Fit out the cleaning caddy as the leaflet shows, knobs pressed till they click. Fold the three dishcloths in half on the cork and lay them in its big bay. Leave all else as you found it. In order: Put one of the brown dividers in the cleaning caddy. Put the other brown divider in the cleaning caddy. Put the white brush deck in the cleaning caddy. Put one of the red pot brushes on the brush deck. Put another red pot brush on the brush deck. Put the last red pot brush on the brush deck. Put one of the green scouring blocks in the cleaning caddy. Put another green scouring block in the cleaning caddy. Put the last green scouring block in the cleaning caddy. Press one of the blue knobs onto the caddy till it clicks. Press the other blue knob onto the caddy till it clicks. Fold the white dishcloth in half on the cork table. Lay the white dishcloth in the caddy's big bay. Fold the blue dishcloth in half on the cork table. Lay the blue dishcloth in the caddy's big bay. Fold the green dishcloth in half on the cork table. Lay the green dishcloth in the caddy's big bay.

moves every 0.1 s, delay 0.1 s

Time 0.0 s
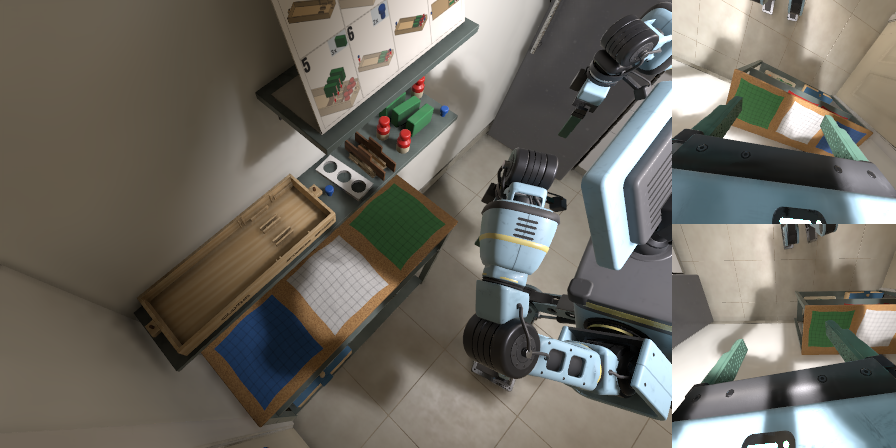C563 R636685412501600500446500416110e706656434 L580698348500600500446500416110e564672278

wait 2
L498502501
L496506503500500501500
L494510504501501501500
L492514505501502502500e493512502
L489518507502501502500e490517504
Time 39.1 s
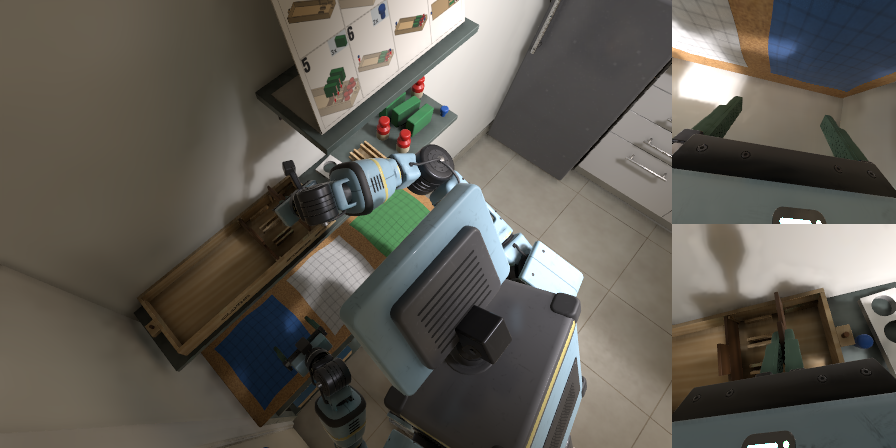C563 R459705369455577546571501570005e546689380 L456781303442557558429500429110e505796212

R500500500
hold
hold
hold
hold
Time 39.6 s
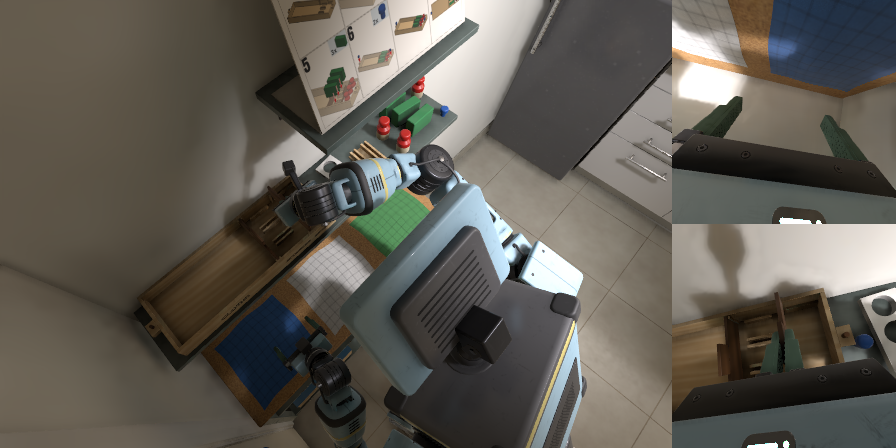C563 R459705369455577546571500570005e546689380 L456781303442557558429500429110e505796212

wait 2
R501499500
R501500501
R501503500
R500506500
R500507500
R500506500
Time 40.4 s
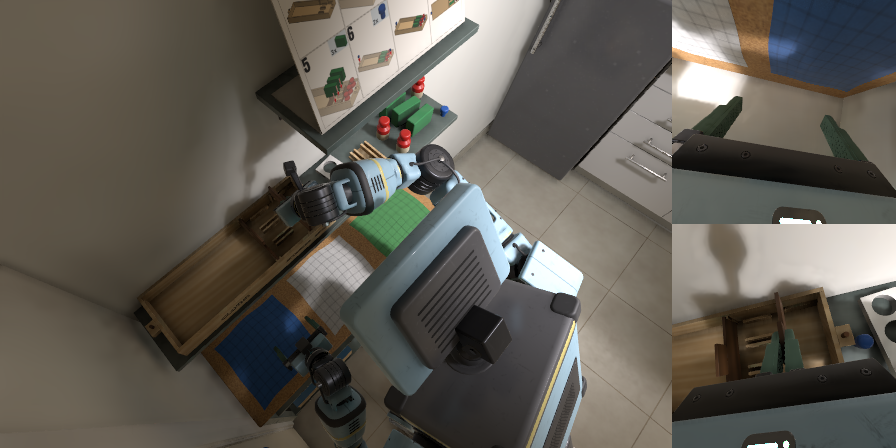C563 R459707369455577546571500570005e546690381 L456781303442557558429500429110e505796212

R500505500
R500505500
R500506500
R500506500
R500506500
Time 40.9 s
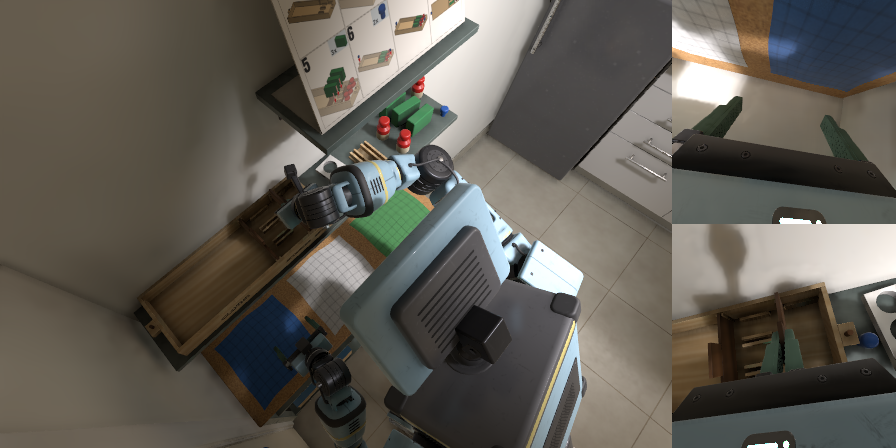C563 R459709369454576546571500570005e547692382 L456781303442557558429500429110e505796212

R500508500500500499500
R500500500500500500500
R499499501
hold
hold
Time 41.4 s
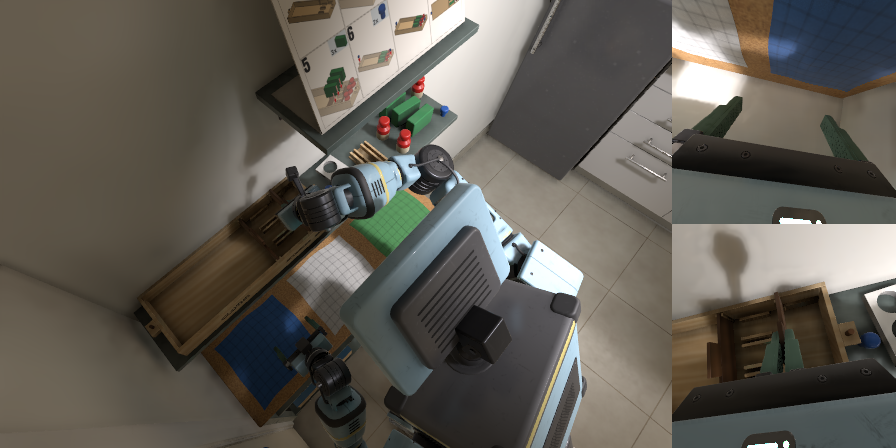C563 R459710369454576547571500570005e547692382 L456781303442557558429500429110e505797212

hold
hold
R500500499500500499500
hold
R500502499500499499500
R500504500
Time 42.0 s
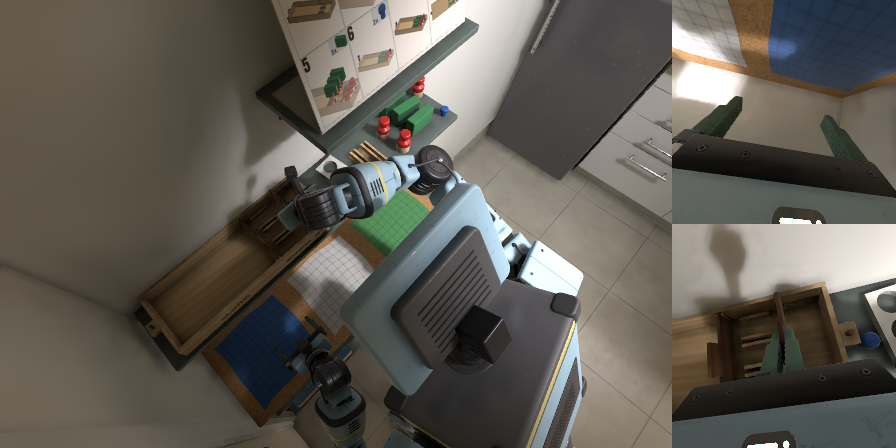C563 R459709369454576547571500570005e546692382 L456781303442557558429500429110e505796212

R500505500
R500505500
R500505500
R500505500
R500505500
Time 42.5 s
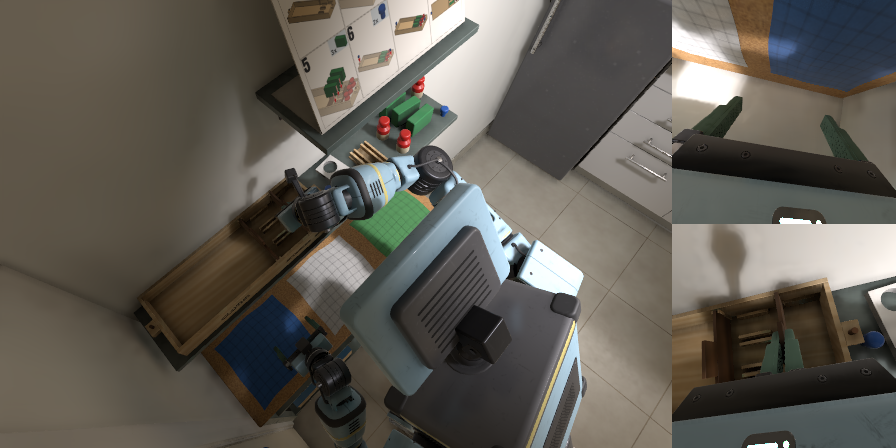C563 R459712369454576546571499571005e546693382 L456781303442557558429500429110e505796212

R500505500
R500505500
R500505500
hold
R500500500500500500500
